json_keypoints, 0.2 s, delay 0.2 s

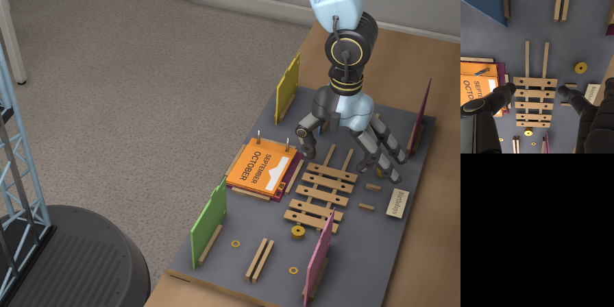R 781 50 74, 0 -1 -100, 99 -10 0, 83, tips 0 -54 176, 30 124 157, 0 52 178, -30 125 157. Camera 867 -978 1002, -21 71 -67, 96 28 -1
{"arm": {"points": [781.7, 50.9, 193.9, 730.0, 54.9, 73.9, 832.9, 44.3, 73.8], "thumb": [0.0, -54.4, 175.7], "index": [30.3, 124.3, 157.0], "middle": [0.0, 52.4, 178.1], "ring": [-30.3, 124.7, 157.0]}}

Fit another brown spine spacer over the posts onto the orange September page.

{"arm": {"points": [780.3, 50.3, 190.7, 729.2, 54.6, 70.3, 832.8, 43.9, 71.0], "thumb": [0.0, -54.8, 175.7], "index": [30.3, 124.4, 156.9], "middle": [0.0, 53.1, 178.1], "ring": [-30.3, 124.7, 157.1]}}
